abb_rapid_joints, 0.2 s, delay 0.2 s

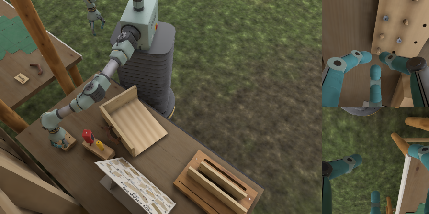R joints 116 21 -108 123 132 -84 88, 364 -51 1006, -2 0 -100, 85 52 -2, 90, tips 0 -32 146, 54 32 147, -55 32 147. L joints 63 80 -82 47 -115 83 -132, 321 793 835, -4 18 -98, 22 -96 -18, 16, tips 0 16 147, 14 -8 147, -14 -8 147. Torso joints 357. Base. Camera -335 1191 2141, 9 -51 -86, -98 -20 2
T_ROB_R: MoveAbsJ [115.6,21.2,-107.5,122.9,132.0,-83.9,87.7], vmax, fine, tool0;
T_ROB_R: g_MoveTo 89.9;
T_ROB_R: Set_thumb [0.0,-31.9,146.3];
T_ROB_R: Set_index [54.4,31.8,147.0];
T_ROB_R: Set_middle [-55.1,32.3,146.8];
T_ROB_L: MoveAbsJ [63.3,80.3,-81.9,47.4,-115.0,82.8,-132.1], vmax, fine, tool0;
T_ROB_L: g_MoveTo 15.6;
T_ROB_L: Set_thumb [0.0,15.8,146.6];
T_ROB_L: Set_index [13.6,-7.9,146.7];
T_ROB_L: Set_middle [-13.8,-7.9,146.7];
Set_torso [356.9];
Set_base [0.0,0.0,0.0];

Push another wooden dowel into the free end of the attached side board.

T_ROB_R: g_MoveTo 90.3;
T_ROB_R: Set_thumb [0.0,-31.8,146.3];
T_ROB_R: Set_index [54.5,32.1,147.7];
T_ROB_R: Set_middle [-55.1,32.0,147.3];
T_ROB_L: MoveAbsJ [62.6,80.2,-81.9,47.6,-114.4,82.0,-131.6], vmax, fine, tool0;
T_ROB_L: g_MoveTo 11.2;
T_ROB_L: Set_thumb [0.0,12.8,145.6];
T_ROB_L: Set_index [9.6,-5.9,144.7];
T_ROB_L: Set_middle [-9.8,-5.9,144.7];
Set_base [-0.2,0.1,0.0];
